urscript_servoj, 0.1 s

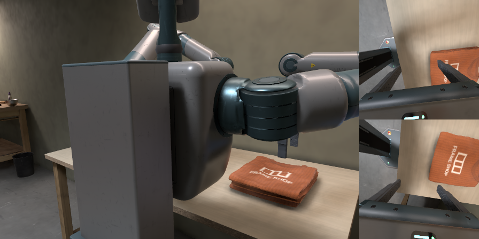R joints 101 46 -85 139 -76 92 2, 399 -190 246, 0 0 -100, 100 3 0, 126. L joints 125 21 -113 132 111 -63 11, 400 56 246, 0 0 -100, 100 3 0, 126. Torso joints 707. Base. Camera -427 -417 503, 76 62 -19, 62 -78 -3
servoj([1.7599, 0.8098, -1.4910, 2.4317, -1.3272, 1.6090, 0.0342]) # right
rq_move(5) # right
servoj([2.1823, 0.3635, -1.9666, 2.2960, 1.9326, -1.1010, 0.1878]) # left
rq_move(4) # left
set_torso([0.707])
set_base([0.000, 0.000, 0.0000])

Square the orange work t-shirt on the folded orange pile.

halt
